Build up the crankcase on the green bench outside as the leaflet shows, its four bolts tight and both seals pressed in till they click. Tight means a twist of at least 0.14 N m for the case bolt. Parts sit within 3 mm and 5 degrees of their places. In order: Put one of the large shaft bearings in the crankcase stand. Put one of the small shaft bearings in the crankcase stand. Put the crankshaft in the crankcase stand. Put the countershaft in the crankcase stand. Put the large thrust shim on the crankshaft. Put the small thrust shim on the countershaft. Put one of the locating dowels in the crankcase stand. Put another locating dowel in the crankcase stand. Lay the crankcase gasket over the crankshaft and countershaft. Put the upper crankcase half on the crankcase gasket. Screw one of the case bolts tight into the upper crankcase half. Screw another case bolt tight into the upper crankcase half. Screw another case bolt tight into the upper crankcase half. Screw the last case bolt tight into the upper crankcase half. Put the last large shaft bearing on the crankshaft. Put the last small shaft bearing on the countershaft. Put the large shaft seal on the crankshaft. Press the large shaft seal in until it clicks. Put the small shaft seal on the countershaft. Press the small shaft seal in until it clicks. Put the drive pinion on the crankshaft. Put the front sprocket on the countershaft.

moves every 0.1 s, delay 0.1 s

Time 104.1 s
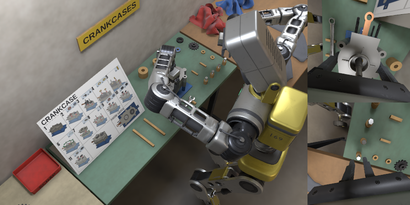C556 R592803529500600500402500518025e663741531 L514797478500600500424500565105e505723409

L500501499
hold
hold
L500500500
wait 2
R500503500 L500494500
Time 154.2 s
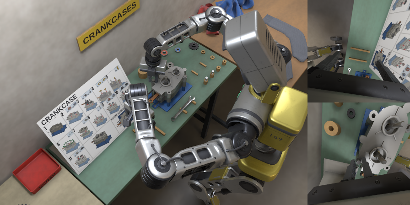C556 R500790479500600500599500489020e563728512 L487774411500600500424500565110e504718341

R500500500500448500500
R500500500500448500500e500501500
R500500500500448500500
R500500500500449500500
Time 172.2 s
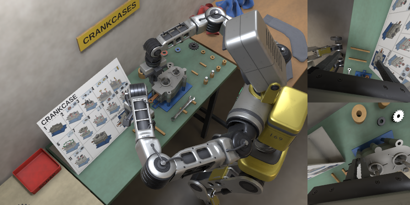C556 R500790479500600500587500550012e563729512 L487774411500600500424500565110e504718341

R500499500500554500500
R500499500500553500500
R500499500500553500500e500494498
R500499500500550500510
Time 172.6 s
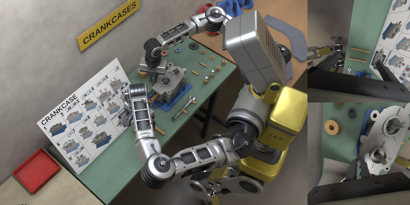C556 R500791479500600500596500472012e563728512 L487774411500600500424500565110e504718341

R500499500500531500508
R500499500500511500500
hold
hold
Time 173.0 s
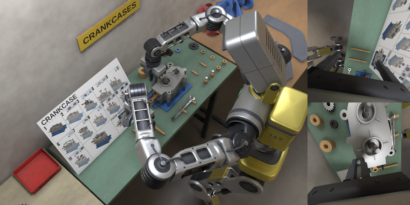C556 R500791479500600500572500431017e563727512 L487774411500600500424500565110e504718341

hold
R500500500500496500500
R500500500500477500500
R500501500500457500500e500503501
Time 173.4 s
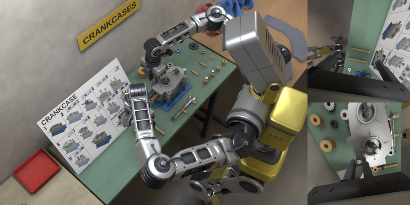C556 R500790478500600500574500432020e563727512 L487774411500600500424500565110e504718341

R500501501500449500500
R500500501500447500500
R500500500500447500500e500504501
R500500500500447500500
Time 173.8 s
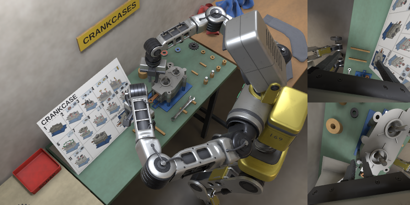C556 R500790479500600500600500497020e563729512 L487774411500600500424500565110e504718341

R500500500500447500500
R500500500500447500500e501502501
R500500500500446500500
R500500500500446500500
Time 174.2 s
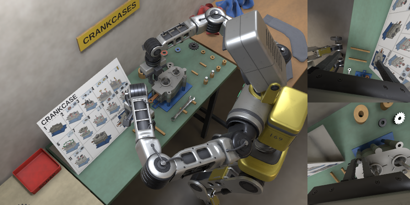C556 R500790479500600500572500570020e563730513 L487774411500600500424500565110e504718341

R500501500500447500500e499504500
R500500500501447500500
R500500499501447500500
R500500499500447500500e500501500
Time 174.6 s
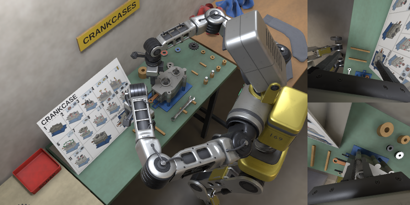C556 R500790479500600500499500600020e563732513 L487774411500600500424500565110e504718341

R500500500500447500500
R500500501500446500500
R500500500500446500500
R500500500500447500500e500500500
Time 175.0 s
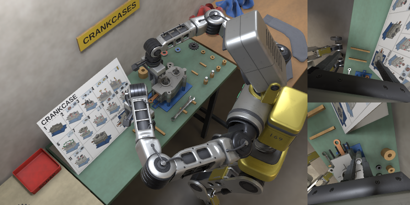C556 R500790479500600500427500569020e563733513 L487774411500600500424500565110e504718341

R500500500500447500500
R500500500500447500500
R500500500500447500500
R500500500500447500500e500501500
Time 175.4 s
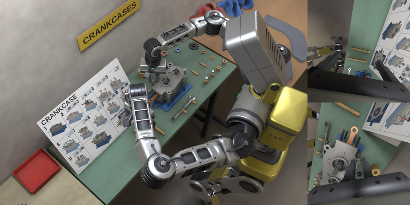C556 R500790479500600500400500495020e563734513 L487774411500600500424500565110e504718341

R500500500500447500500
R500500500500446500500
R500500500500446500500e500501500
R500500500500450500500
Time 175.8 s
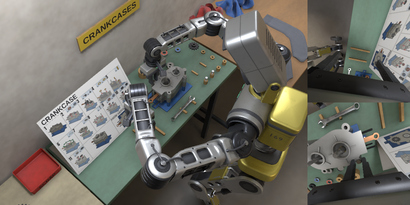C556 R500790479500600500434500425020e563735513 L487774411500600500424500565110e504718341

R500500500500469500500
hold
hold
R500500500500500500487
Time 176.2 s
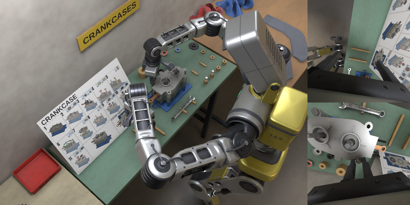C556 R500790479500600500477500403020e563736513 L487774411500600500424500565110e504718341

hold
hold
hold
R500500500500504500500
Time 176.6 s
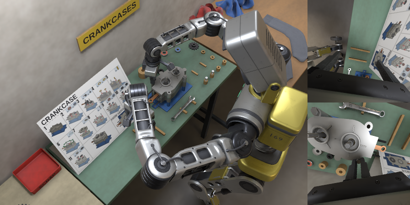C556 R500790479500600500477500403012e563736513 L487774411500600500424500565110e504718341

R500500500500523500500e502496501
R500500500500543500500
R500500500500553500500
R500500500500555500500
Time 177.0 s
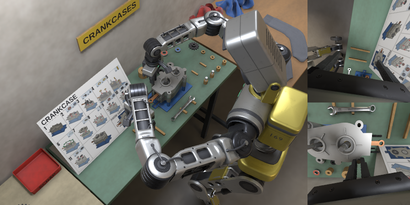C556 R500790479500600500446500416012e563735513 L487774411500600500424500565110e504718341

R500500500500554500500e499496499
R500500500500554500500
R500500500500555500500
R500500500500555500500e499497499
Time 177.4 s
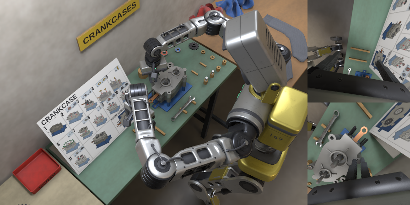C556 R500790479500600500402500483012e563734513 L487774411500600500424500565110e504718341

R500500500500554500500
R500500500500554500500
R500500500500555500500e499497499
R500500500500555500500
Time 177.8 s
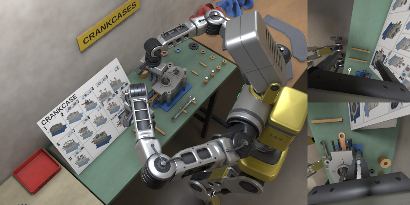C556 R500790479500600500420500560012e563733513 L487774411500600500424500565110e504718341

R500500500500554500500
R500499500500554500500e500494499
R500499500500555500500
R499499500500555500500
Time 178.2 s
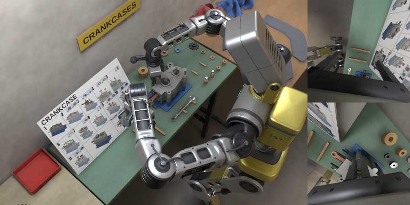C556 R500790479500600500490500600012e563732513 L487774411500600500424500565110e504718341

R499499500500554500500
R500499500500554500500e500495499
R500499500500555500500
R500499500500555500500
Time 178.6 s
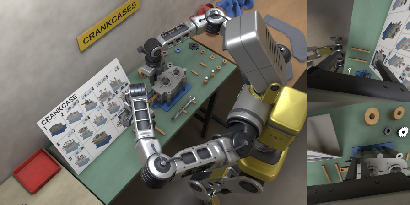C556 R500790479500600500566500575012e563730513 L487774411500600500424500565110e504718341

R500499500500555500500e501493499
R500499500500551500500
R500499500500532500500
R500499501500512500500
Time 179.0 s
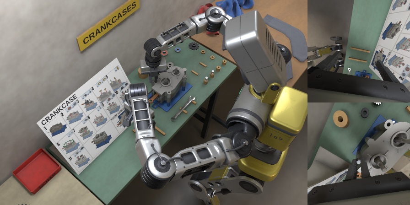C556 R500790478500600500600500505013e563728512 L487774411500600500424500565110e504718341

R500499501500503500500
hold
R500499501500501500510
R500499501500501500508
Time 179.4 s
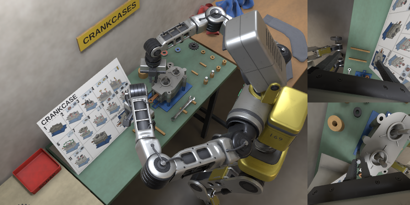C556 R500790478500600500600500495013e563728512 L487774411500600500424500565110e504718341

R500500500
hold
hold
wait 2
R500495500500499500500
